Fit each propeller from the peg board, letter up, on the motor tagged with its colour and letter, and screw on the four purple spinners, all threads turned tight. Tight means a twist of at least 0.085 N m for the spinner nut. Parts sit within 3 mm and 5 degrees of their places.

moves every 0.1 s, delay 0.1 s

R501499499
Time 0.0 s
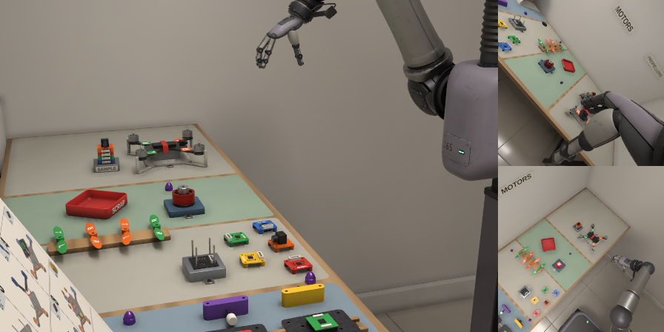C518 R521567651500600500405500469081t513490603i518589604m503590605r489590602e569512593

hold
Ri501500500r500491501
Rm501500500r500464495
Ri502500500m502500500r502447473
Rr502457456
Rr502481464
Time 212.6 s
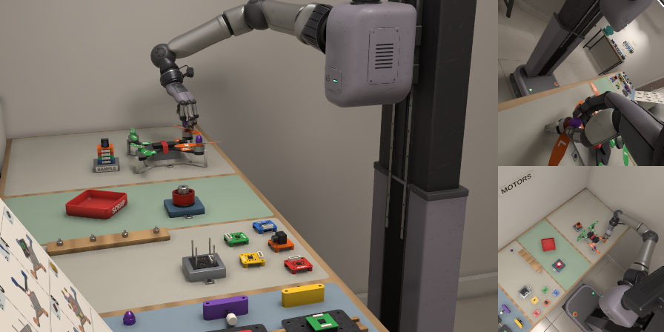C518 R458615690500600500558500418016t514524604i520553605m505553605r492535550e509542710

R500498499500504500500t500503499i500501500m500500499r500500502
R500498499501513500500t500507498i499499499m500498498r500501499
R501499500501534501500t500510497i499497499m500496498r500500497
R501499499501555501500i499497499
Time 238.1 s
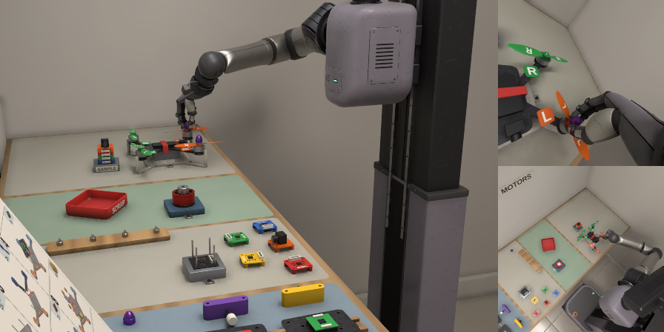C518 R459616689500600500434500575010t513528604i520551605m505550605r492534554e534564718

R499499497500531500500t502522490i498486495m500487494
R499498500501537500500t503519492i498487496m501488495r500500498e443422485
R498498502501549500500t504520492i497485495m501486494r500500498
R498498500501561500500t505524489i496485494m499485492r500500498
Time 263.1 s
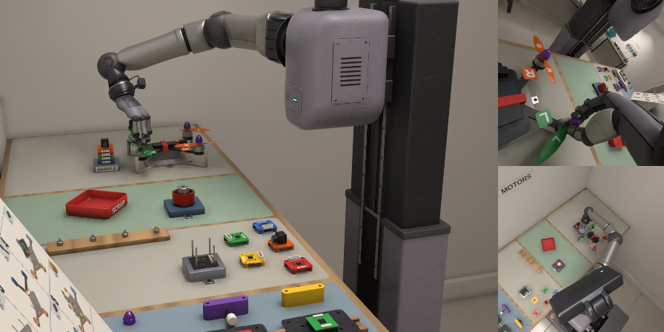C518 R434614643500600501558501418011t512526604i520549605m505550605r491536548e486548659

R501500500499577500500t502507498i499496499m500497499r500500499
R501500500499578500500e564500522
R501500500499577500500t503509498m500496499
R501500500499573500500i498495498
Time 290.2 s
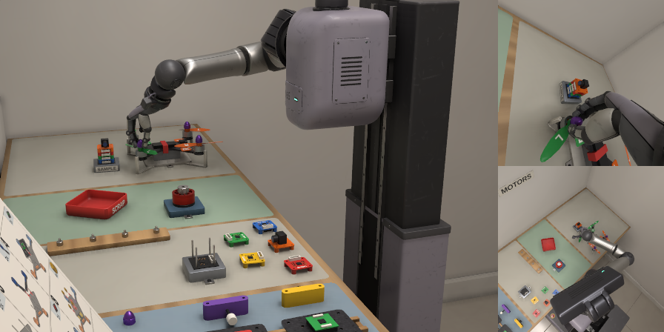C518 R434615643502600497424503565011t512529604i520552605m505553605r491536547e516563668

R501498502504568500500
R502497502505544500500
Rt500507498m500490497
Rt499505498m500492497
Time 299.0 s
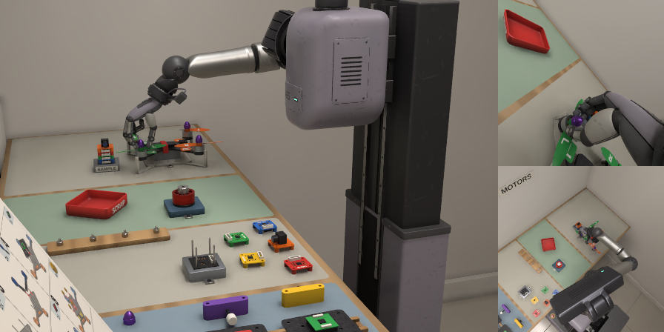C518 R434616643502600500405502469018t515525604i520555605m504555605r491537548e527563668

R499498498499426502500
R499498498499422501500i499498500m500499500
R499498498498420501500
R499497498498420501500
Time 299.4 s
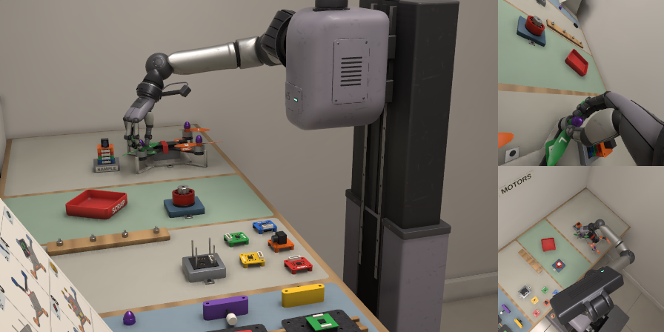C518 R434616644501600501453502412017t515525604i520553605m504554604r491537548e515560668

R499496499499420501500i500501500
R499496500499420501500
R499496499499423501500m500501500
R499497498499442500500
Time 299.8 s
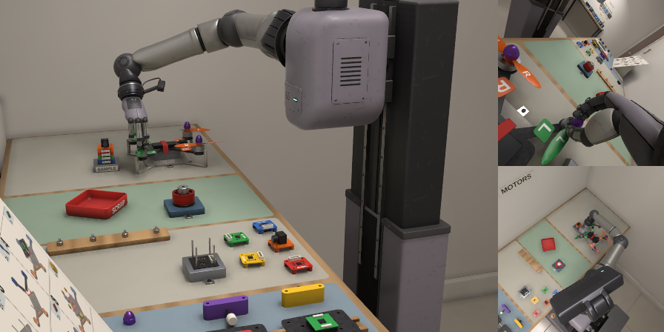C518 R434616644500600501537501407016t515524604i519553605m504554604r491537548e491546662

R500499497499465500500
Rt499500500m501501501r500498502
R501499499t498499500i500501501r500499504
Rr500499504
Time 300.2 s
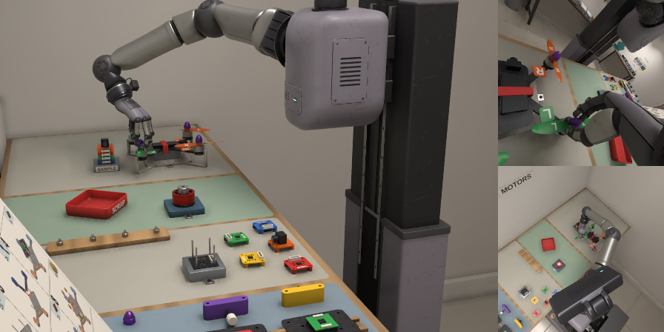C518 R434615643500600500578500437017t515524604i520554605m504555605r491536548e480541655

Ri500501500r500499503
Rt499503500i500496500m500496500r500499504
Ri500498499m500498499r500499503
R500499500500501500500t500507498i500496499m500497498r500500501
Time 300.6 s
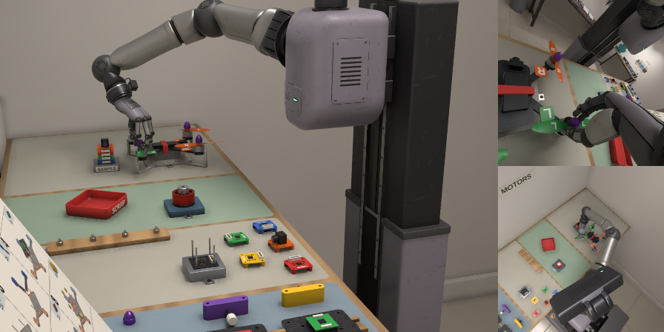C518 R433615643500600500579500438018t513524604i520554605m505554605r492534553e480541655

R500499500500504500500t501511497i499495499m500496498r500500498
R500499499500510500500
R501499499500529500500i499495499m500496499r500500498
R501499500500550500500t501509497i499494498m500495499r500500498
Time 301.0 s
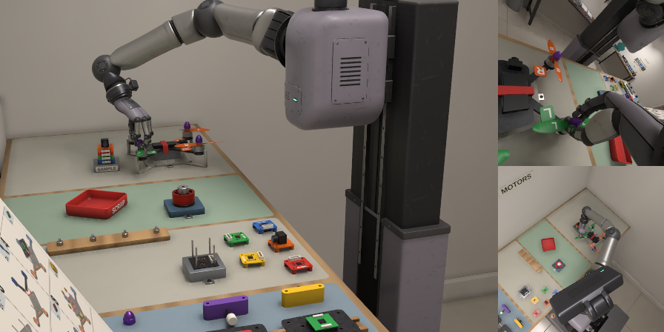C518 R433615643500600500576500435012t513527604i519552605m505552604r492534553e480541655

R501499500500567500500r500500498
R501500499500576500500r500500498
R501500498499579500500e578555526
R500500498499581500500r500500498
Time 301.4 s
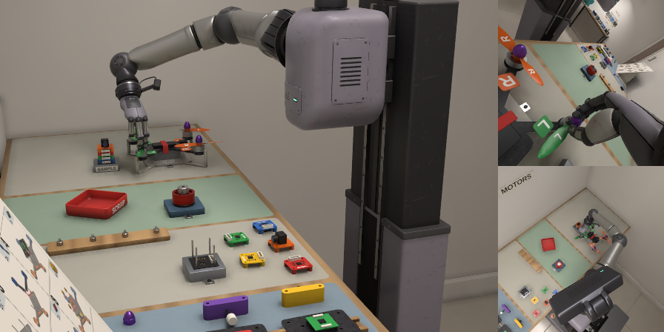C518 R434615644500600501526501403011t512528604i519551605m505552605r492534551e494548664

R500499499499580501500
R500498500500579501500e565526503
R500498500500575501500t503511497i500496499r500501498
R501498500500571502500e541511498
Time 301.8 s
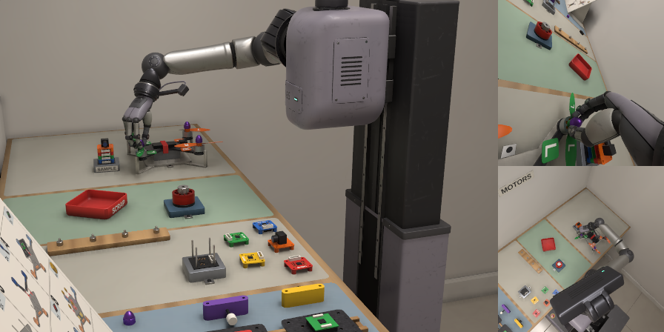C518 R434615643501600501443502418011t512527604i519550605m505551605r492534549e517561668

R501499500499568502500
R500499499500567502500e516513496
R500499499500567502500t502508498i499494498m499494498r500501499
R500499499501571502500
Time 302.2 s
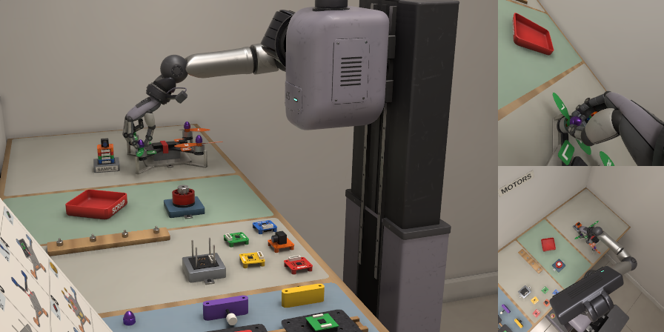C518 R434615643502600500402502479011t512528604i520551605m505552605r492535547e527565667

R499499499501576502500
R499499499501579501500
R499499499501580501500
R500499500502575501500
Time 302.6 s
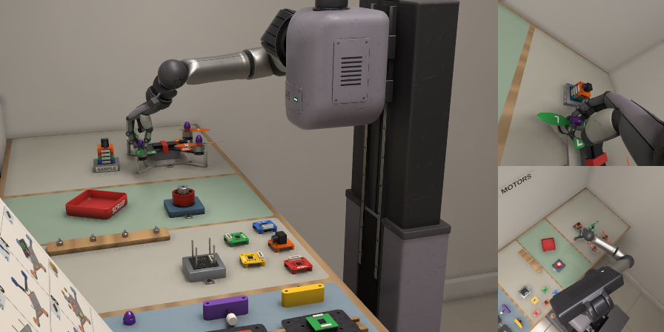C518 R434616643502600498416503554010t512528604i520551605m504552605r491536546e520566667

R501499500503570500500
R501498502504560500500
R502497502504542500500
Rm501493497
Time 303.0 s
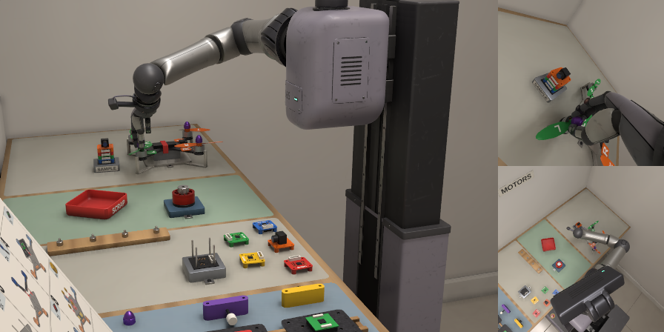C518 R433616643500600497476503597010t512529604i520550605m504553605r491536546e496550665

R502498501
Rt501507498
Rt501505499i499497499m500496498
Rt500507498i498496499
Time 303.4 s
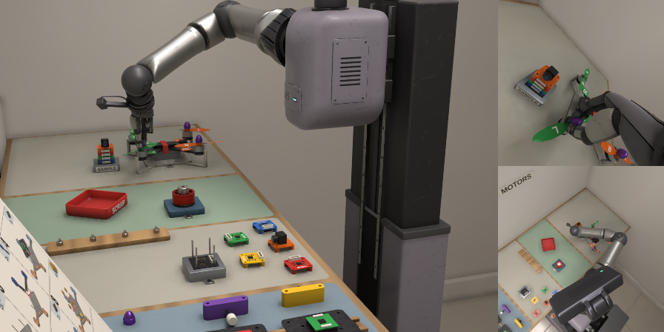C518 R433615643499600500496500600011t514528604i520550605m505551605r491536546e490542662

Rt500505499i499497499m500497499
Rt500501500i500499500m500499500
R501498499500498500500t500499500i501501500m500501500
R501499499500493500500t500498500i500502500m500503500
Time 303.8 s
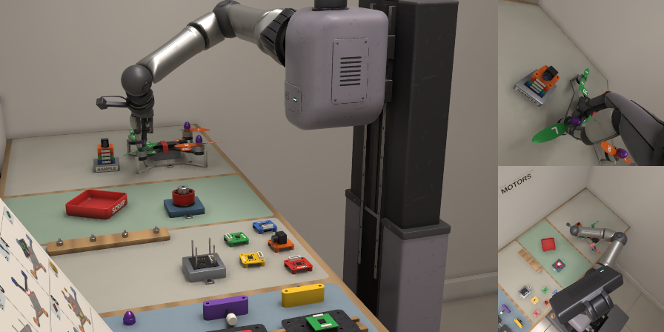C518 R433615643500600500497500600012t514526605i520551605m505552605r491536546e490542662

R501499499500483500500i500502500
R500500498500467500500e541551516
R500500498499452500500e558566515
R501499499500440500500t500499500i500501500r500500501
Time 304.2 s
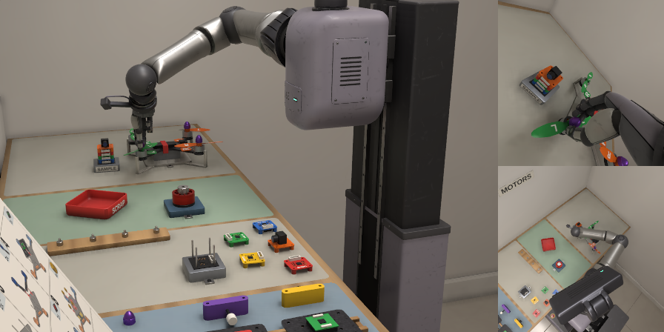C518 R433615643500600499481501598016t514525605i521553605m505554605r491536546e495548664

R502498502501431501500
R501498503502425502500
R500498502502422502500
R500497502502423502500e545500501
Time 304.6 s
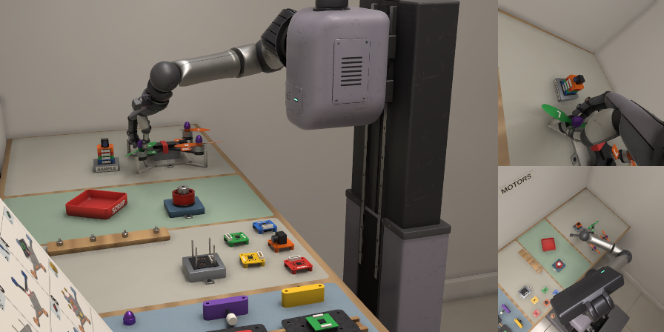C518 R434616642502600498423503563018t514524605i521554605m505556605r491536547e517566667

R500497502501427503500m500498500
R500497502500430503500
R499497501500433503500m500498499e494490503
R498497500500433503500
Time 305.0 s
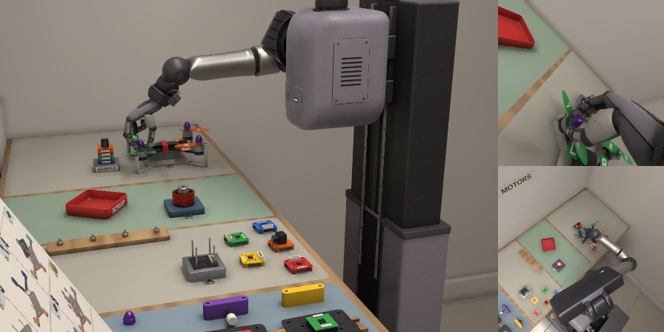C518 R434616643503600500401502487018t514524605i521554605m505555605r491536547e528564668

R498498499499430502500
R499498498499425502500
R499498498498421501500i500499499
R500498498498419501500
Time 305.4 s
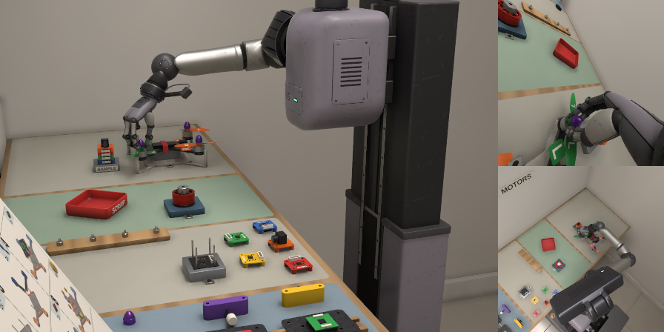C518 R434616644501600501435502424018t514524605i521555605m505554604r491536547e519562668

R500498499499419501500
R499497500499420501500
R499497500500420501500
R499497499499423500500m500501500
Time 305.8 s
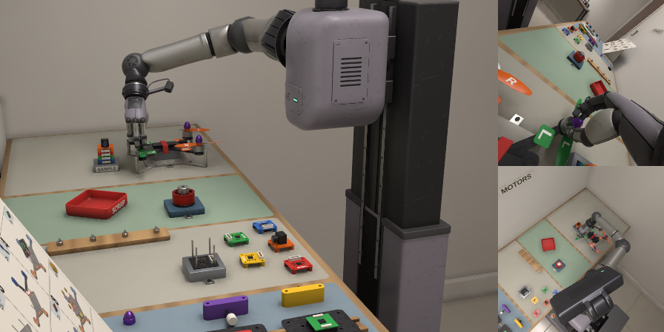C518 R434616644500600501517501401017t514524605i521553604m505554604r491536547e497550665

R499498498499442500500
R500498497499465499500
Ri500501501r500499502
Rt499500500m500500501r500499504
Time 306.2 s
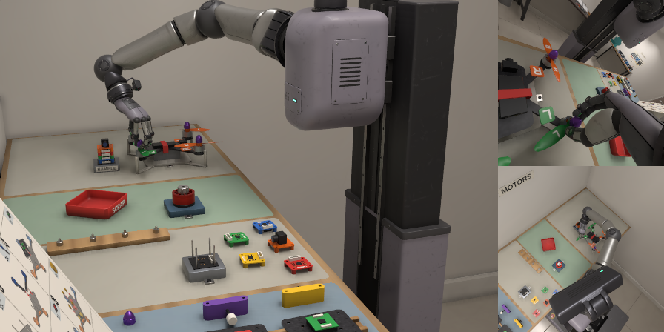C518 R433615643500600500577500436018t514524605i521554604m505555604r491536547e480541655

Ri499501501r500499504
Rt499499500i499501500m500501501r500499505
Rt499503500i499496500m500497500r500499505
Rt500503499i500498499m500498499r500499503
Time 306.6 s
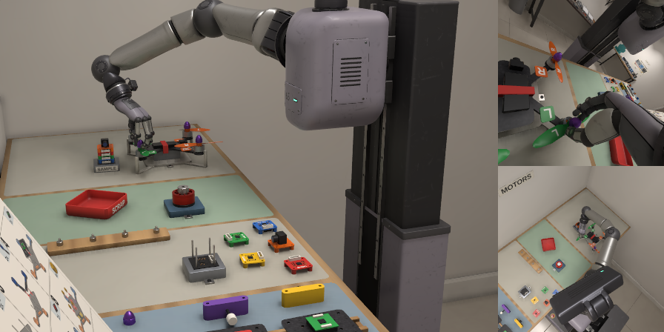C518 R433615643500600500578500438019t513524605i520555605m505555605r492535552e479541655

Rt500508498i500496499m500496499r500500499
R500499499500504501500t500501500i500499500m500499500r500500501
R501499499500510500500t500505499i500498500m500498500r500500501
R501499499500529501500t501508498i499496499m500496499r500500498
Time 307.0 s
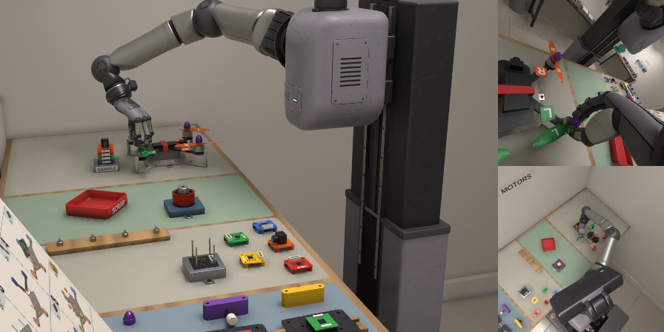C518 R433615643500600500578500437014t513526604i520552605m505553605r492534554e480541655

R501499500500550500500t501509498
R501499500500567500500
R501500499500576500500t502509498i499495499r500500498
R501500498499579500500m499495498r500500498e578556526
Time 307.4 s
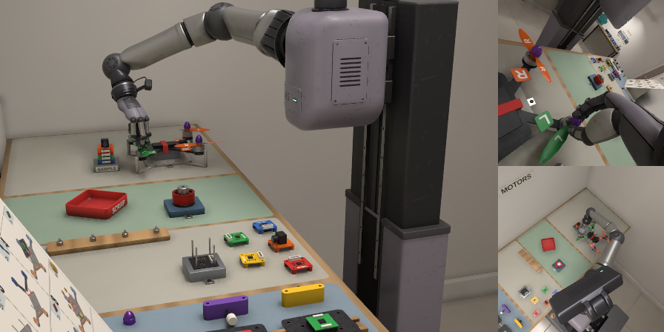C518 R433615644500600501545501411012t512528604i520552605m506552605r492534552e489544661

R500500498499580500500t502509497i499494498m499493497r500500498
R500499499499581501500m500495498r500500498
R500499500500581501500i500497499r500500498e567526503
R500498500500578501500t503511497r500501498
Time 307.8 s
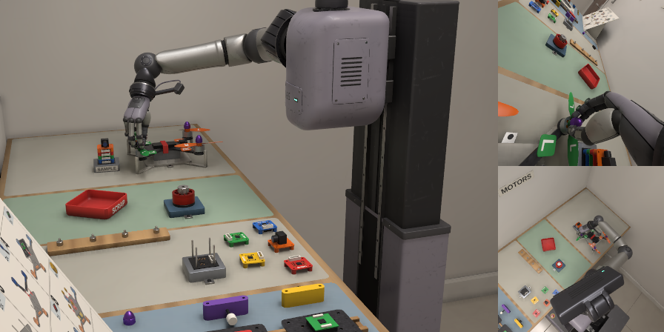C518 R434616643501600501462501407011t512527604i519550605m505551605r492534550e512560668

R500498500499574502500e542513497
R500498500499570502500
R500499499500568502500t502509497i499495498r500501499e515515495
R500499499500568502500
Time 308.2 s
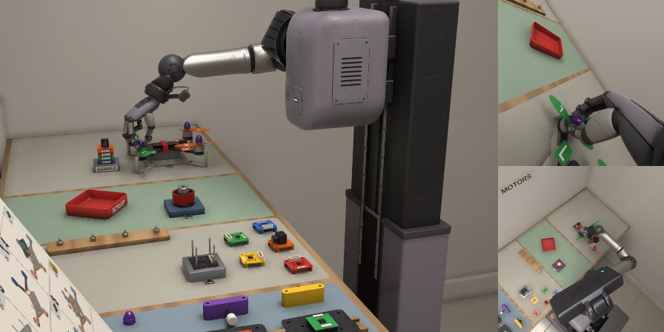C518 R434615643502600501407502464011t513529604i520552605m506552605r492535548e527565667

R499499499500572502500
R499499499500577502500
R499499499501580501500
R499499499501580501500e428473498
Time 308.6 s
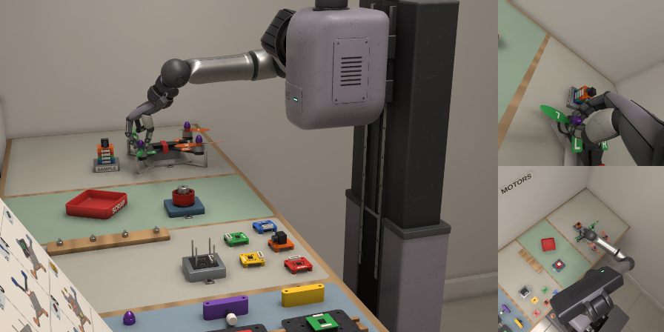C518 R434616643502600499408502538011t513529604i520551605m506553605r492536547e524568667

R500499499502573501500
R501498502503565500500
R501497503503556500500t504507498e432421483
R503497504503539499500
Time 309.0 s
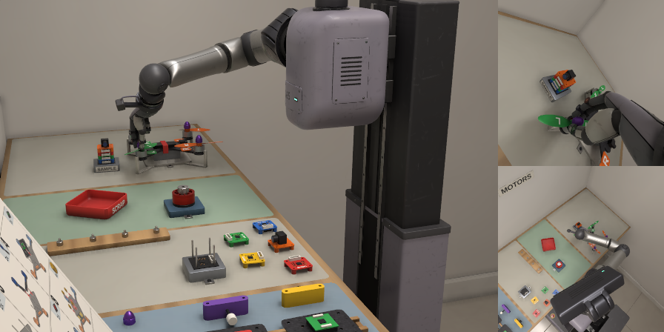C518 R433616642499600497462502593010t513530603i520551604m506555605r492536547e502557666

Rt501506498i499496499m499491496
Rt499508498m499493497
R502498500500504500500
hold
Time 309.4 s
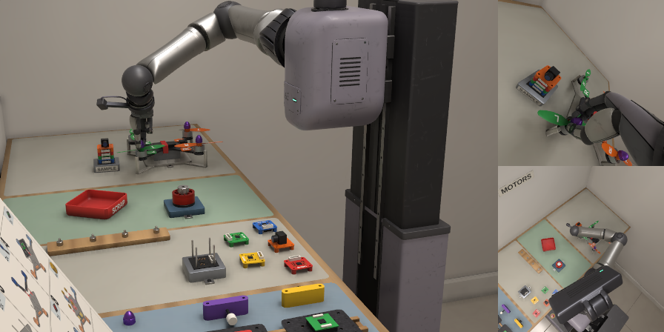C518 R433616643499600500495500600010t515528604i520550604m505552605r492536547e490542662

hold
Rt498509497i499497499m500495498
hold
hold
Rt498506498i499498500m500496499
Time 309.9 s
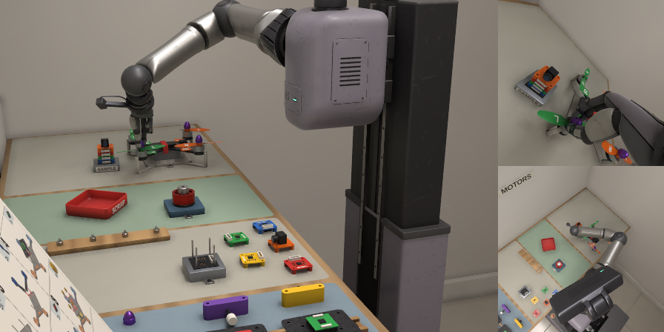C518 R433615643499600500497500600010t515528604i520550604m505552605r492536547e490541661

R502499500501498499500t500502500i500499500m500499500
R502499500501494499500t500499500i500501500m500501500
R502499500500486499500t500498500i500502500m500502500
R502500498499470499500t500498500i500503500m500503500e538547517
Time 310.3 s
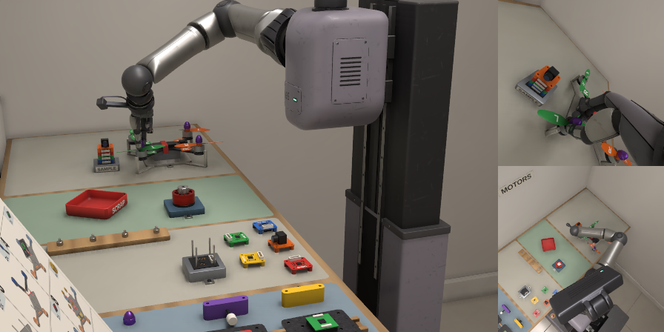C518 R433615643500600500493500600013t515526605i520551605m505553605r492536547e490541662

R501500498499455500500m500501500
R501499500500442501500
R502498502501433501500i500499499m500499499
R502497503502426502500
